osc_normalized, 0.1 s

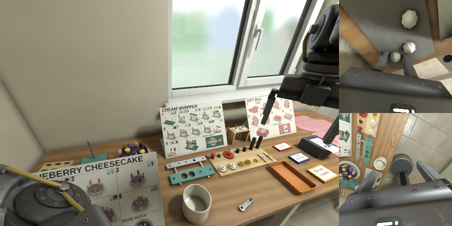R 527 1 1168, 0 0 -100, 0 -100 0, 110. L -144 531 763, -8 -2 -100, 24 -97 0, 40. Base. Camera 120 59 1357, 67 57 -47, 64 -77 0

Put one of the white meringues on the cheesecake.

[0.000, 0.000, 0.000, 0.000, 0.000, 0.000, -1.00, 0.000, 0.001, 0.000, -0.019, 0.002, 0.000, 0.55, 0.000, 0.000, 0.000]
